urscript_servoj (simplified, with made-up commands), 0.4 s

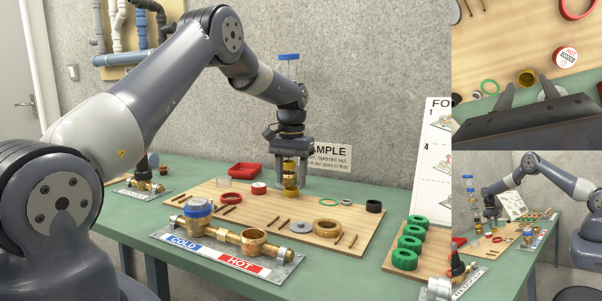R joints 2 65 42 0 73 -2, 689 -22 54, -1 0 -100, 1 100 0, 55. Torso joints 466. Base. Camera -89 -372 340, 79 57 -23, 58 -81 -4
servoj([0.0345, 1.1292, 0.7348, -0.0007, 1.2818, -0.0286])
rq_move(129)
set_torso([0.466])
set_base([0.000, 0.000, 0.0000])

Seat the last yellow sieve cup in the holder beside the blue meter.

servoj([0.0342, 1.1531, 0.7399, -0.0006, 1.2529, -0.0284])
